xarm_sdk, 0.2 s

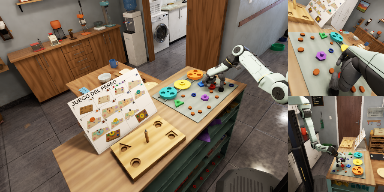R 433 -289 944, -1 13 -99, 99 12 0, 16, tips 22 31 129, 23 81 130, 7 52 89, -13 48 79. Base. Camera 388 665 1590, 42 -69 -59, -89 -43 -13
arm.set_servo_cartesian([433.4, -288.7, 944.0, 179.8, -7.2, 96.8])
arm.set_gripper_position(121)
arm.move_thumb(22.1, 31.1, 129.0)
arm.move_index(23.0, 81.3, 130.2)
arm.move_middle(7.5, 52.0, 89.1)
arm.move_ring(-13.4, 48.1, 79.3)
base.move(0.0, 0.0, 0.0)

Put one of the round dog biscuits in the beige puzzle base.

arm.set_servo_cartesian([439.7, -283.5, 930.5, 179.8, -7.2, 96.8])
arm.set_gripper_position(101)
arm.move_thumb(22.1, 33.5, 128.0)
arm.move_index(23.0, 79.0, 129.7)
arm.move_middle(7.5, 52.0, 88.6)
arm.move_ring(-13.4, 48.1, 78.8)
